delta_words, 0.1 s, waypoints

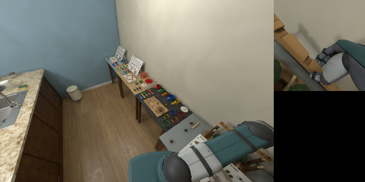R 860 788 282, 9 98 -15, 86 0 52, 18, tips 15 29 124, 24 62 125, 7 63 125. Base. Camera 1033, 0 68 73, 100 0 0

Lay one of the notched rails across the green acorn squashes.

R down 6 close 15t502525491i498487496m499488495
